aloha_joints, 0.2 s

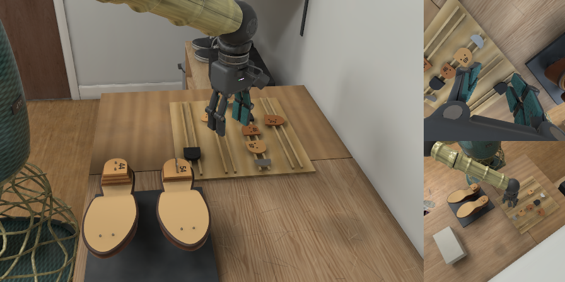R joints 136 22 43 102 -49 -64 100, 726 -73 138, -1 0 -100, -76 -65 1, 62. Torso joints 443. Base. Camera 694 -889 655, -1 82 -58, 100 3 3
[2.374, 0.389, 0.748, 1.775, -0.850, -1.111, 1.746, 0.56, 0.443, 0.000, 0.000, 0.000]

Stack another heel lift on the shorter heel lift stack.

[2.294, 0.322, 0.802, 1.687, -0.873, -1.117, 1.639, 0.56, 0.442, 0.000, 0.000, 0.000]
